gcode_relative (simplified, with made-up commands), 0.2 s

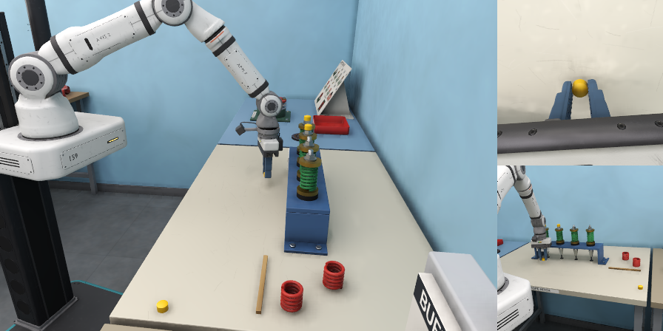R 609 298 43, 0 0 -100, -48 88 0, 20. Base. Camera 928 -724 507, -32 87 -38, 94 35 1

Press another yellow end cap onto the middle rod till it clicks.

G91 G1 X14.6 Y-9.7 Z39.2 A0.0 B-0.1 C-1.7 S0.0
